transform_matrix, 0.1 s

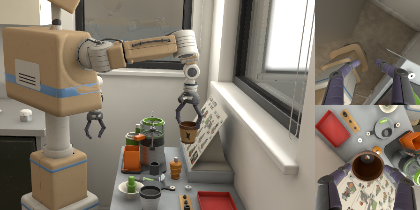R 428 -376 1050, 3 1 -100, -8 100 1, 79, tips 0 -48 146, 0 47 146. L 385 239 833, 0 0 -100, 95 -30 0, 35, tips 0 26 146, 0 -26 146. Base. Camera -775 -1276 1525, 72 65 -26, 68 -73 4
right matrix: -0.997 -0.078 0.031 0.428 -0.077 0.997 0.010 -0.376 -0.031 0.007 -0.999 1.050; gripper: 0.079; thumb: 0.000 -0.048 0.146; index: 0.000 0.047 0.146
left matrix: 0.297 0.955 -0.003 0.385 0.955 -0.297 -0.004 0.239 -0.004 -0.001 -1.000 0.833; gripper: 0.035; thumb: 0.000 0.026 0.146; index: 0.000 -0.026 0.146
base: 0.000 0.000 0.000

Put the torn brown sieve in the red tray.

right matrix: -0.998 0.044 0.041 0.411 0.043 0.999 -0.003 -0.424 -0.041 -0.001 -0.999 1.027; gripper: 0.064; thumb: 0.000 -0.027 0.144; index: 0.000 0.015 0.142
left matrix: 0.297 0.955 -0.004 0.385 0.955 -0.297 -0.004 0.239 -0.005 -0.002 -1.000 0.833
